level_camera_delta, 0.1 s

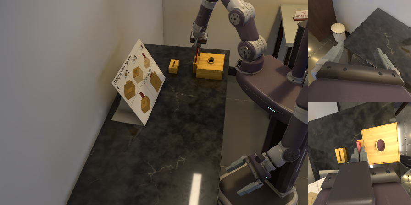R 212 1047 1643, 4 87 49, 97 8 -22, 7. L 257 1052 704, -81 55 -17, -24 -6 97, 94. Base. Camera 1226, -3 67 74, 100 5 0

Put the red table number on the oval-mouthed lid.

R498502500497501499493 L500500500500500500500 B500500500
